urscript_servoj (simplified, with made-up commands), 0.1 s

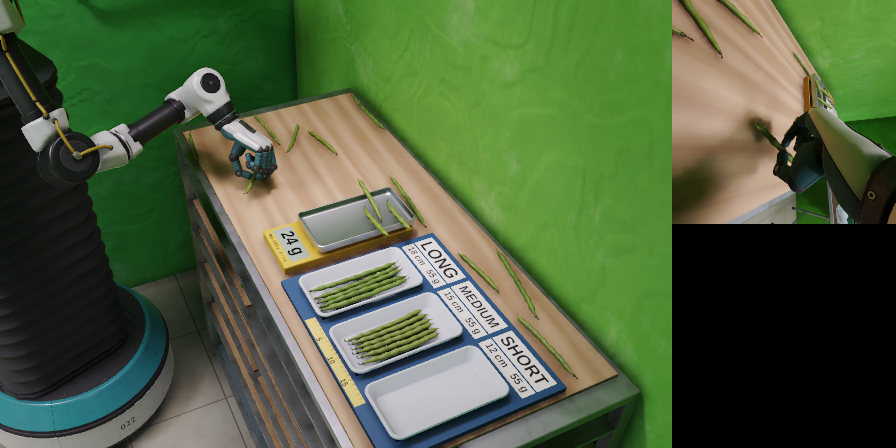R joints -5 35 102 -8 -90 47, 338 -520 39, -31 -26 -92, 64 -76 0, 0, tips 18 34 107, 19 54 108, 6 44 68, -10 41 61, -21 41 55. Torso joints 428. Base. Camera -412 -1513 966, 54 54 -65, 71 -71 0
servoj([-0.0952, 0.6047, 1.7800, -0.1436, -1.5628, 0.8234])
rq_move(254)
set_thumb([0.018, 0.034, 0.107])
set_index([0.019, 0.054, 0.108])
set_middle([0.006, 0.044, 0.068])
set_ring([-0.010, 0.041, 0.061])
set_little([-0.021, 0.041, 0.055])
set_torso([0.428])
set_base([0.000, 0.000, 0.0000])

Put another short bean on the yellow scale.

servoj([-0.1368, 0.7758, 1.7953, 0.0233, -1.4807, 0.8568])
rq_move(255)
set_thumb([0.018, 0.035, 0.106])
set_index([0.019, 0.052, 0.106])
set_base([0.000, 0.000, -0.0002])
